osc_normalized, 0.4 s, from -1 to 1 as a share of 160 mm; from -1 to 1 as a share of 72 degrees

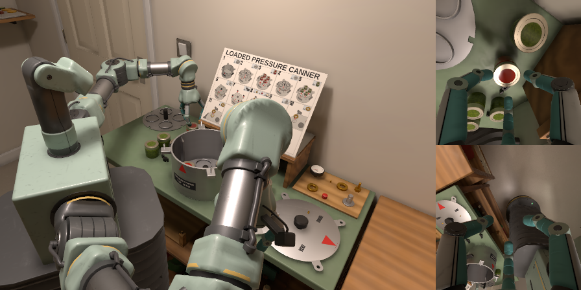R 294 -352 328, 0 0 -100, -93 36 0, 59, tips 0 -38 146, 32 19 146, -32 19 146. L 487 476 88, 6 -12 -99, 99 -8 7, 61, tips 0 39 146, 34 -19 147, -33 -19 146. Base. Camera 113 -636 771, 34 75 -57, 92 -39 4

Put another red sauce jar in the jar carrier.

[0.000, 0.000, 0.000, 0.000, 0.000, 0.000, 0.17, 0.000, 0.000, 0.000, 0.000, 0.000, 0.000, 0.000, 0.000, 0.000, 0.012, -0.003, -0.137, 0.000, 0.000, 0.000, 0.04, 0.000, 0.022, 0.000, 0.017, -0.012, 0.000, -0.017, -0.012, 0.000, 0.000, 0.000, 0.000]
